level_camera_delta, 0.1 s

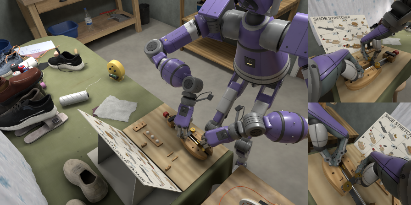R 76 794 640, -1 100 -3, -49 -3 -87, 12, tips 14 33 124, 25 59 126, 6 61 125, -10 42 56. L 158 793 602, -28 87 40, 93 14 35, 0, tips 15 -42 124, 22 -51 126, 4 -50 125, -11 -45 118. Base. Camera 1595, -5 68 73, 100 8 0

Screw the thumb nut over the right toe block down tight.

R498500499500555501488t503511497i499494498m500495498r500501499 L502507501501500499500t500497499i499504499m500500500r499493504 B500500500
